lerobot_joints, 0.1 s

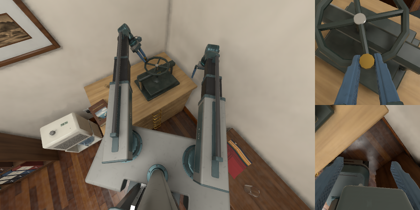R joints 1 103 109 0 -90 -1, 663 -178 929, 0 0 -100, 0 -100 0, 80. L joints 19 153 173 32 -106 66, 715 268 972, -10 -57 -82, -98 18 0, 22. Torso joints 678. Camera 23 15 1608, 44 9 -90, 21 -98 0
{"right_j1.pos": 0.8, "right_j2.pos": 103.4, "right_j3.pos": 108.6, "right_j4.pos": 0.0, "right_j5.pos": -90.1, "right_j6.pos": -0.8, "right_grip.pos": 100, "left_j1.pos": 18.6, "left_j2.pos": 152.8, "left_j3.pos": 173.4, "left_j4.pos": 31.7, "left_j5.pos": -106.2, "left_j6.pos": 65.5, "left_grip.pos": 27, "t1.pos": 677.8}

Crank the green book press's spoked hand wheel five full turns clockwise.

{"right_j1.pos": 0.8, "right_j2.pos": 103.3, "right_j3.pos": 108.4, "right_j4.pos": 0.0, "right_j5.pos": -90.0, "right_j6.pos": -0.7, "right_grip.pos": 100, "left_j1.pos": 15.7, "left_j2.pos": 174.1, "left_j3.pos": 194.4, "left_j4.pos": 32.5, "left_j5.pos": -104.1, "left_j6.pos": 68.4, "left_grip.pos": 21, "t1.pos": 677.7}
